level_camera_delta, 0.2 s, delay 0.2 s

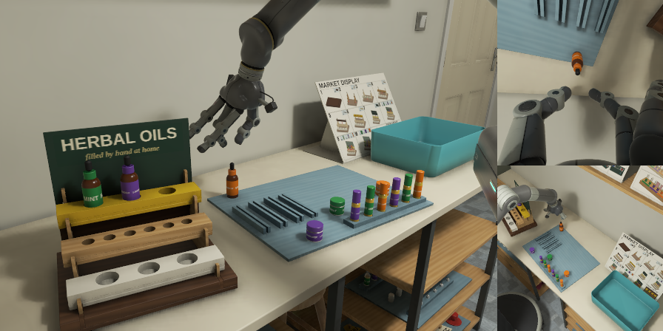R -44 296 1027, -26 94 20, -72 -6 -69, 31, tips 0 -28 176, 30 122 159, 0 26 178, -30 123 159. Base. Camera 475, 0 34 94, 100 0 0

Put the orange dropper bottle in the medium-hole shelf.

R501537502502498501499t500500500i500503497m500499500r500502499 B500500500
